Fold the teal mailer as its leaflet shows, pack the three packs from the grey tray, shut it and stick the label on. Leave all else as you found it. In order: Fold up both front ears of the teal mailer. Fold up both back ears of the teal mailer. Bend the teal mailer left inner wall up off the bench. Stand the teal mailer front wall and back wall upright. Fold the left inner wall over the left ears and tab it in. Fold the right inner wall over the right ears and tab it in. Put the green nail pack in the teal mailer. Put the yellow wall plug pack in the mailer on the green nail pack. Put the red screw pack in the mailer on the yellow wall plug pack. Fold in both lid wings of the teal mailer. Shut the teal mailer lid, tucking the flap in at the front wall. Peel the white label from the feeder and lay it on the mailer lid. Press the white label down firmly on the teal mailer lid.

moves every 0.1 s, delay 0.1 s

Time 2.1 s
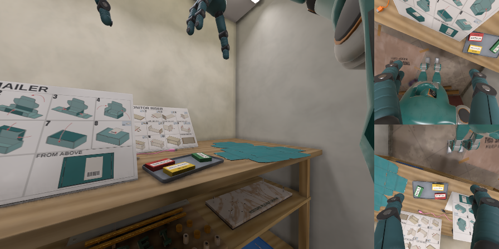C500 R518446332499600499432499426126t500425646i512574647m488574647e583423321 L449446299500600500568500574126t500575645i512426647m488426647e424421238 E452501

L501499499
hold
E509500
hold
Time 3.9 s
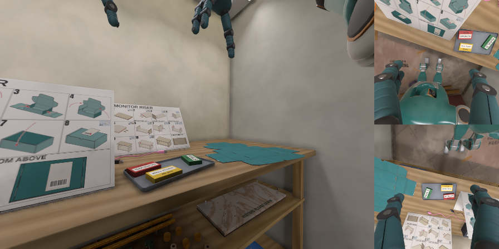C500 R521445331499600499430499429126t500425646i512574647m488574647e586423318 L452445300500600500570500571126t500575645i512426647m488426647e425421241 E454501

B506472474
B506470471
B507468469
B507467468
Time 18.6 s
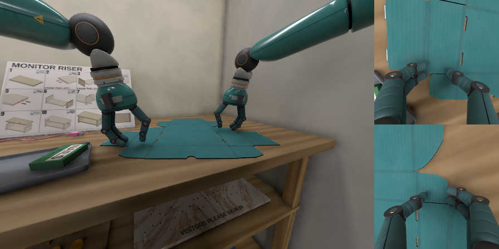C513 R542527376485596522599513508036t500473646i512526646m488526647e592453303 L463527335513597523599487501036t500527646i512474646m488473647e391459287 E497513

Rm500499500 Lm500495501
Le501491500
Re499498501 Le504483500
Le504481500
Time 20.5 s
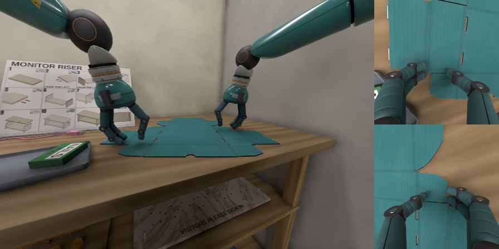C513 R542524374485596521599514508037t500473646i512526646m488527647e595450302 L462525334513597522599486501037t500527646i512474646m488471648e395440285 E497513

R507494462494500509500m500499499 L496495493496502492500
R508498453493500510500 L495499492494502489500m500502499
R507500450493500511500 L496500493493503488500
R507500450493500512500 L496500493493503488500
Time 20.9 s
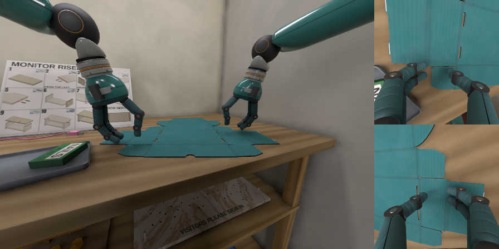C513 R545522357472595513596528506036t500473646i512526646m488526646e611449291 L461523331527595515596473500036t500527646i512474646m488474647e388443280 E497513

R508500449492500512500e533498468 L496500493494503488500
R507500450492500511500 L496500493494503488500
R506502455493500510500 L496501493494502489500
R505504464494499508500 L496503495495502491500
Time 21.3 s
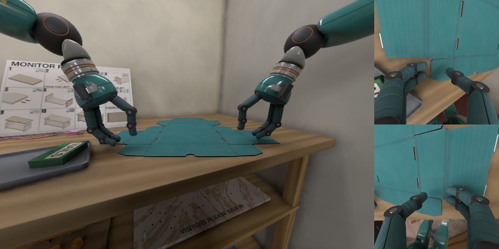C513 R548521334456590504590544502036t500473646i512526646m488526646e624449278 L460522328544590504590456499036t500527646i512474646m488474647e383447276 E497513

R502508479496499505500 L498508497497501495500e498504499
R499511493 L500511499
R499511499 L501509500
R499509500 L500506500
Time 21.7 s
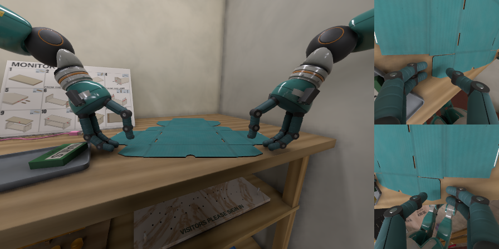C513 R548525326450587500587550500035t500473646i512525646m488525646e626450275 L459525326550587501587450500035t500527646i512475646m488476646e382449276 E497513

hold
Ri500502501m500502501 Lm500497501
Ri500502502 L501504500i500498501
Ri500503502m500503502 Li500497501m500496501
Rm500504502 L502504500
R496504500i500504502 L504504499i500497502m500495502
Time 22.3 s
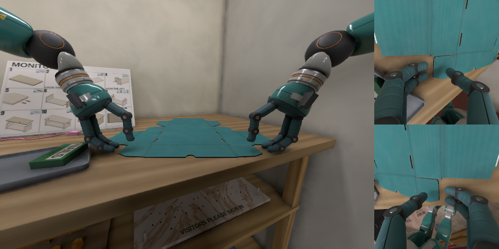C513 R548526327451587500587549500034t500473646i512524646m488524646e626450275 L459526327549587501587451500034t500527646i512476646m488476646e382449276 E497513

R492504500i500505502 L508503499i500496502m500495502
R489504500m500505502 L511503499m500495502
R487504500 L513503499m500495502
R487504500i500505502m500505502 L512503499i500496501
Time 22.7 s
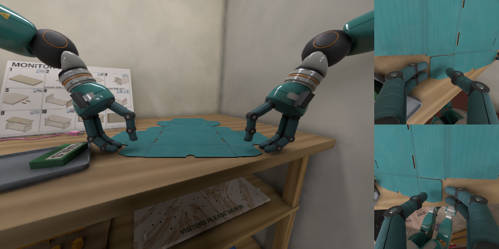C513 R545525327451587500587549500035t500473646i512524647m488525646e624450277 L463525326549587501587451500035t500527646i512475647m488475646e384449278 E497513

R488504500i500505501 L509502499m500495501
R491503500i500505501m500505502 L506499500
R493501500 L505496500
R494495499m500501501 L505490500i500501500m500500501
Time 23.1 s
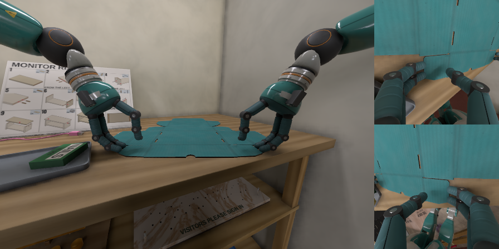C513 R542524327451587500587549500040t500473646i512530647m488530647e623450279 L465524326549587501587451500041t500527646i512469648m488469647e385448279 E497513

R493489499i500499501 L506483500i500504500m500502500
R492483500i500497500m500497500 L509480499500501499500i500506499m500505500
R490480500i500494499m500494499 L512481499i500508499m500507499
R486481500i500491498m500491498 L516483500i500510498m500509499
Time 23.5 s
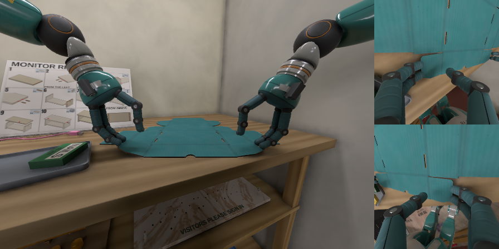C513 R541519326451587500587549500045t500473646i512535648m488535649e623448278 L467517326549587500587451499044t500527646i512466648m488466648e385446278 E497513

R483484500i500488498m500489498 L517486500i500511498m500510498
R482487500500500502500i500486498m500486498 L514491500500500498500i500512497m500511498
R485493500i500485498m500485498 L507498500i500511498m500510499
R498501500i500487498m500487498 L494506500i500507499m500507500
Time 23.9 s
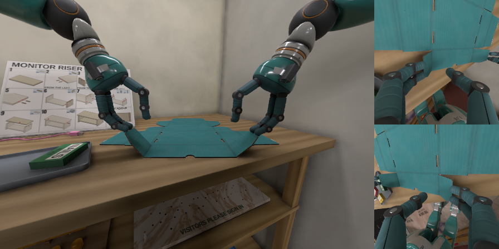C513 R535511326451587500587549500036t500473646i512526646m488526647e621446280 L471511326549587500587451499033t500527646i512477645m488477645e387444280 E497513

R513508500i500492498m500492498 L482511500m500502501e491503491
R521511500e510503488 L477512500i500500501m500499501
R523510500i500501500m500502500e509501488 L478510500i500495501m500497501
R519508501i500506502m500506502e507502491 L484508499i500494501m500495501
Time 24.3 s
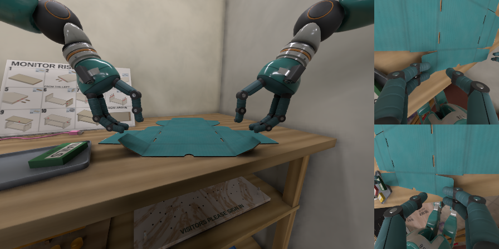C513 R542514326450587500587550500029t500473646i512519645m488519645e624447276 L463514326550587500587450499031t500527646i512480646m488479646e383445275 E497513

R514507501i500507502m500507502e505500493 L491506500
R508504500e503500496
hold
hold
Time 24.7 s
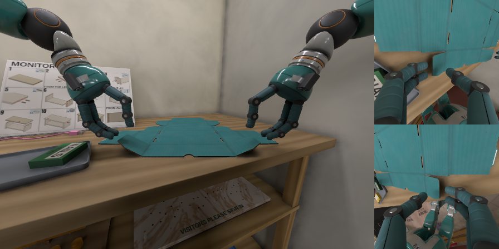C513 R547517326450587500587550500036t500473646i512525647m488526647e626448274 L460517326550586500586450499036t500527646i512474646m488475647e382446274 E497513

hold
hold
R499501500 L500501500
R498507500 L500507499
R497514500 L500514499
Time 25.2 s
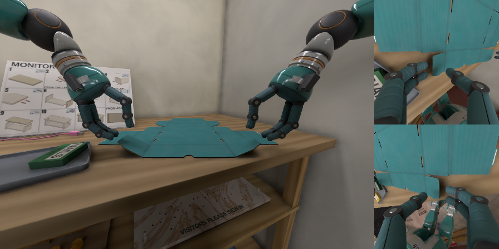C513 R546518326450587500587550500036t500473646i512526647m488526647e626448274 L460518326550587500587450499036t500527646i512474646m488475647e382446274 E497513

R494519500 L502518499
R490519500 L505518500
R484512499 L513512500
R480502500 L519503500
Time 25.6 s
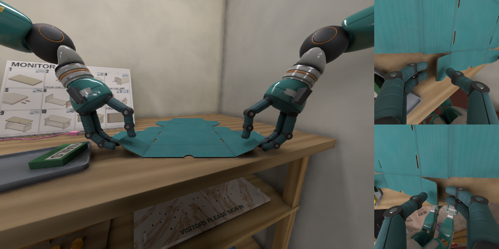C513 R542525326450587500587550500035t500473646i512525647m488525646e624451278 L463525326550587500587450500036t500527646i512474646m488475647e383449277 E497513

R481493500 L519493500
R483485500 L516485500
R485482500 L515482499
R485483500 L516483499
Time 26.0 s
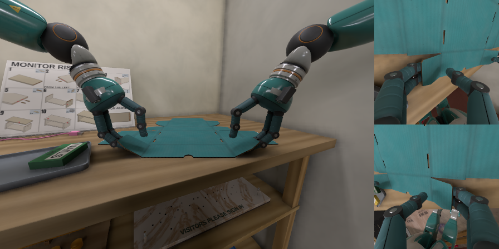C513 R535521326450587500587550500036t500473646i512526647m488526647e620449282 L469521326550587500587450500036t500527646i512474646m488474647e387447280 E497513

R482486500e490491508 L518485500
R479489500 L520489500
R478493500500500501500 L522493500500500499500
R478497500500500503500 L523497500500500497500
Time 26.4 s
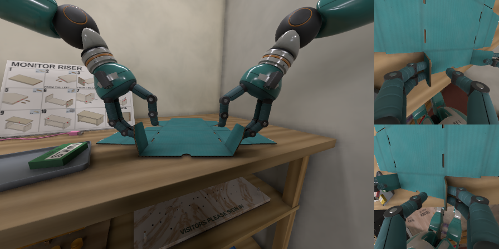C513 R526515326450587500587550500037t500473646i512527647m488527647e616446286 L479515326550586500586450499037t500527646i512473646m488473647e391444284 E497513

R478503500500500506500 L522503501500500494500m500501499e508503508
R479508500500500509500 L521508501500500491500m500502499
R483512500500500511500i500498499m500499499 L517512500500500489500
R487515500500500510500m500499500 L513516500500500490500
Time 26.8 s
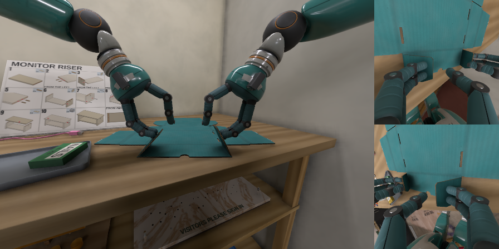C513 R517517326441581500581559500037t500473646i512527647m488527647e614451289 L487516326559581500581441499036t500527646i512474646m488474646e394448287 E497513

R491516500500500507500 L509516500500500493500
R494514500500500505500 L505513500500500495500
R497509500500500503500i500501500m500501500 L502509500
R499505499 L501506500500499499500i500499501m500499501
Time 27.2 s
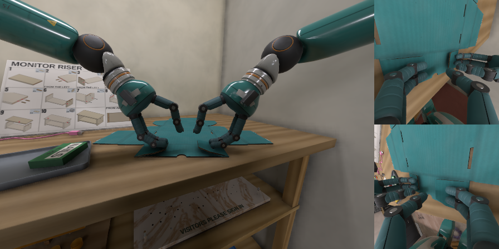C513 R514522326434575500575566500034t500473646i512525646m488524646e614456290 L491522326566575500575434499034t500527646i512476646m488476646e393454288 E497513

R499504499i500502501 L502505500500500499500m500497502
Rm500503501 Li500497502m500496502
Ri500503502m500504502 Li500496502m500495502
Rm500505502 Li500495502m500494502
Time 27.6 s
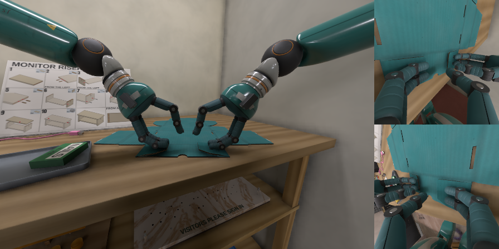C513 R514522326434575500575566500034t500473646i512524646m488524646e614456290 L491522326567575501575433499033t500527646i512477646m488477646e393454288 E497513

Ri500504502 Li500494502m500493502
Rm500506502 Li500494502m500492502
Ri500505502 Li500493502
Li500493502m500491502
R500504500i500505502m500507502 L501505500i500492502
R501501500i500506502 L499502500m500491502
R504497500i500506501m500507501 L496498500i500492502m500490502
R508492500 L493493500i500492502
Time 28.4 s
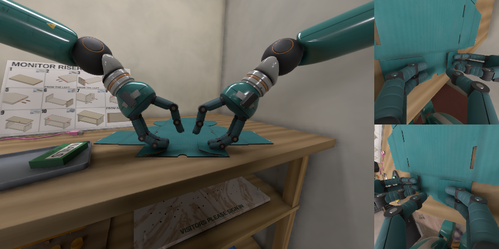C513 R514521326433575500575567500037t500473646i512527648m488527647e614455290 L490521326567574500574433499037t500527646i512473647m488473647e392454287 E497513

R510487499 L490488499i500494501
R511487499i500499500 L488487499i500501499m500497501
R512489500i500497499m500498499 L487489500i500504499m500504500
R513492500i500496499m500496499 L487492500i500505499m500506499
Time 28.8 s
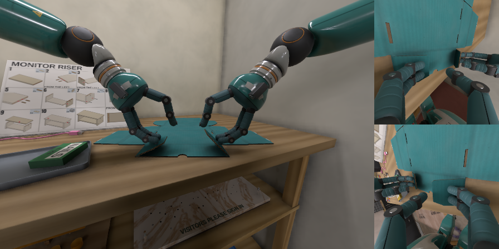C513 R519516326433575500575567500039t500473646i512528647m488530647e618453286 L486516326567574500574433499041t500527646i512471647m488468648e389452284 E497513

R513494500 L487494500m500506499
R513496500i500499500m500497500 L488496500
R512497500e506496492 L488497500
R512496500e506496492 L488496500
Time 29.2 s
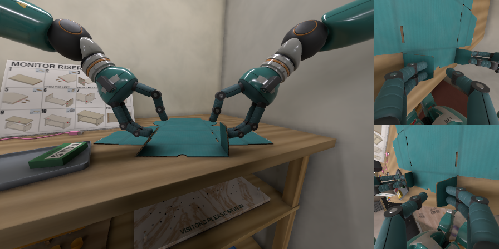C513 R525514326433575500575567500036t500473646i512526647m488526647e621452282 L480514326567574500574433499036t500527646i512474647m488474647e385452280 E497513

R512492501e506497492 L487493500
R512482504500500499500e503491493 L488482503500500502500
R510473509500500498500e500488496 L490473509500500503500
R511481523500500496500 L489480524500500504500
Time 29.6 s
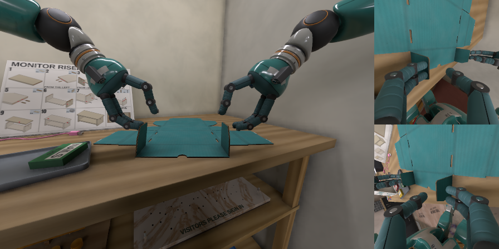C513 R530506328434576500576566500036t500473646i512526647m488526647e623449279 L475506327565576500576435499036t500527646i512474647m488474647e383449278 E497513

R514495538500500495500 L487494538500500505500e516496516
R514505546499500495500 L486505546499500505500
R514508547500500495500 L486508547500500505500
R514512546500500494500 L486513546500499506500
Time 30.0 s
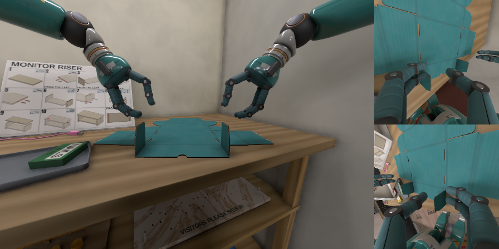C513 R537508349441581499581559500036t500473646i512526647m488526647e616451287 L468507349559581500581441500036t500527646i512474647m488474647e392450286 E497513

R514515544500500495500 L486515545501499506500
R514519543500500495500 L486519544501500505500
R514522543501501495500 L486522542500500504500
R512521539501501496500 L487522538500499504500
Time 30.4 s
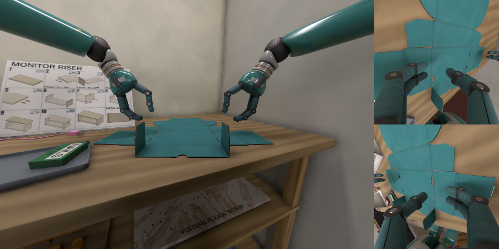C513 R543516368447585499585553500036t500473646i512526647m488526647e604457298 L461516367553585499585447500036t500527646i512474647m488474647e405457296 E497513

R512520534501500497500 L488520535501499504500
R508518525500500497500 L492518525
R503518515500501498500 L497517514501499502500
R499514507e490505504 L500514507
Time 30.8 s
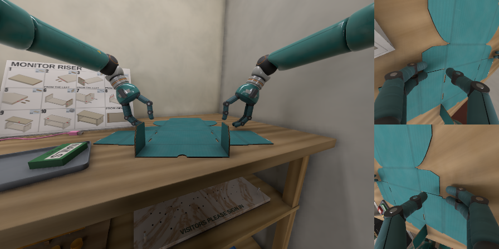C513 R546525377450586499586550500036t500473646i512526647m488526647e591465305 L459524377550586500586450500036t500527646i512474647m488474647e420465303 E497513

R498510502 L501511503
R498506500 L501507501m500499500
Rm500501500 L501505501m500496501
Lm500494501
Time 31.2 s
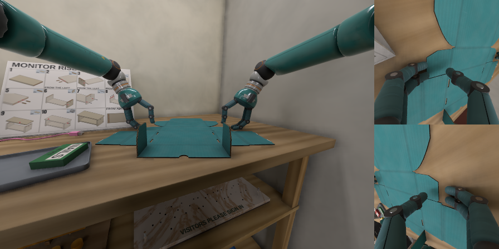C513 R546526378450587500587550500034t500473646i512524646m488524646e590465306 L459526377550587501587450500033t500527646i512475646m488479645e422467304 E497513

Ri500503501m500503501 Lm500493502
Ri500504501 Li500498500m500492502
R496504500m500504501 L502503502m500491502
R494504501i500505501 L504502503501501500500m500490502
R490504501m500504501 L505501504502501500500m500490503
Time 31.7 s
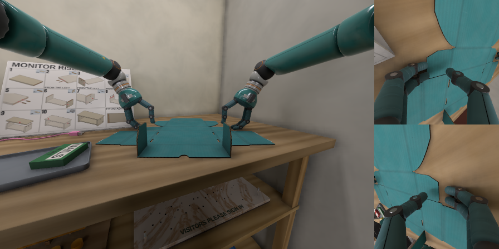C513 R545526378450587500587550500035t500473646i512524646m488525646e590465306 L460525378550587501587450499034t500527646i512474646m488477645e423467304 E497513

R487504501m500504502 L505501504503501500500m500490503
R486504500i500504502m500504502 L504499503m500490503
R487505500500501500500i500504502 L502495502m500490502
R489504500m500504501 L503490501
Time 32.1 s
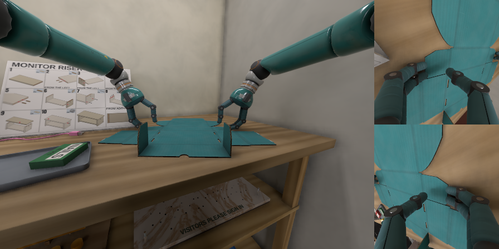C513 R541525378451587500587549500036t500473646i512527646m488526647e588465307 L461524379549587503587451497037t500527646i512474646m488472647e423466304 E497513

R493503500 L504485501i500501500
R495497500 L506481501m500503499
R496490499 L509481500499500500500m500506499
R495484499i500501500m500501500 L511483500498500500500m500506499
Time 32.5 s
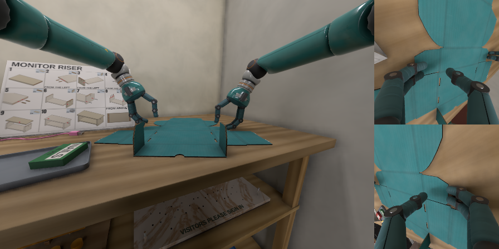C513 R538524378451587500587549499039t500473646i512528648m488529647e587463307 L464518379550587502587450497039t500527646i512474646m488468647e424462304 E497513

R494481500i500498499m500498499 L514484500
R491482500m500497499 L510489500m500502500
R488484500 L503494500
R487485500i500499500 L492500500501500500500m500501500
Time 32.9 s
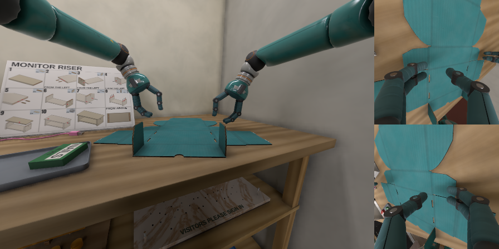C513 R534515378450587500587550499037t500473646i512527647m488527647e586460307 L468511379550587501587450498036t500527646i512474646m488473647e427460305 E497513

R488488500i500499500 L481506500
R498494500 L476510500501500499500
R511502500 L476511500
R521508500e510501497 L482509500
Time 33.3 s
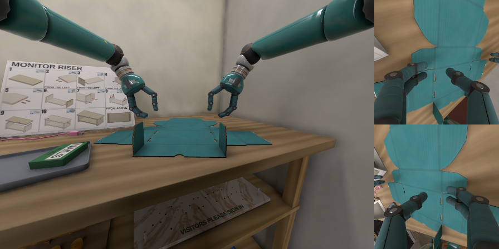C513 R532512378450587500587550499037t500473646i512526647m488526646e586459307 L461514379550586503586450497036t500527646i512474646m488474647e422461303 E497513

R525510500 L490506500
R522509500
R517508500 L499501500
R510506500
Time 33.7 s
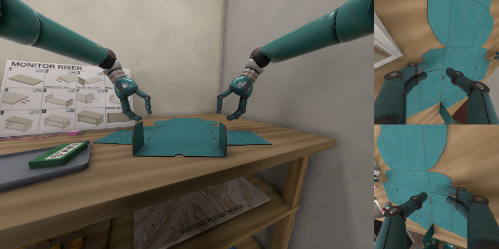C513 R542516378450587500587550499037t500473646i512526647m488526646e590460305 L456516379550586503586450497036t500527646i512474646m488474647e421462303 E497513

hold
hold
R500501500 L500501500
R499505499 L498504500
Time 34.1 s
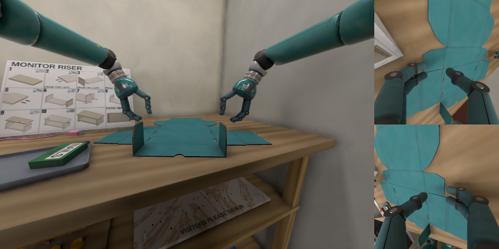C513 R544517378450587500587550499037t500473646i512526647m488526646e590460305 L456516379550586503586450497036t500527646i512474646m488474647e421462303 E497513

R498509497 L496509499
R498513496500501500500 L495514498500501500500
R498515495 L495516498
R498514497500501500500 L498515499
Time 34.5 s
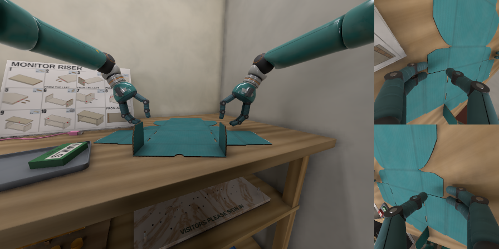C513 R543523376450587501587550498037t500473646i512526647m488526646e593463305 L455522378550586502586450496036t500527646i512474646m488474647e420465303 E497513

R498512499 L500512499
R498510500 L501509500
R498507500 L501506500
hold
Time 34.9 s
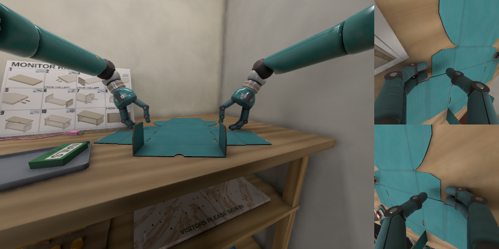C513 R542526376451587502587550498034t500473646i512524646m488524646e592464305 L455525378550586502586450496035t500527646i512474646m488475646e420467303 E497513

Rm500502501 L501504501
Ri500503501 Li500499500
Ri500504501m500503502 Lm500497501
R497505499499500501500m500504502 Li500498501m500496501
R495505500i500505502 L504502500
